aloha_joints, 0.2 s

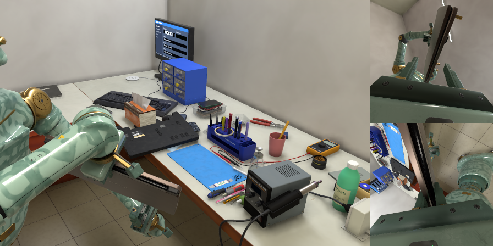R joints 117 23 -82 87 -78 90 -138, 494 25 321, -22 59 -78, -13 -81 -57, 17. L joints 44 23 -55 49 -36 134 -76, 498 167 100, 1 -54 84, 13 83 53, 65. Torso joints 215. Camera 838 -582 766, -24 87 -43, 96 27 2
[0.768, 0.407, -0.966, 0.847, -0.622, 2.338, -1.325, 0.59, 2.035, 0.408, -1.431, 1.513, -1.369, 1.570, -2.411, 0.15, 0.215]

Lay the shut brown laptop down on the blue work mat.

[0.767, 0.412, -0.965, 0.860, -0.611, 2.323, -1.317, 0.59, 2.023, 0.421, -1.415, 1.520, -1.353, 1.558, -2.412, 0.00, 0.215]
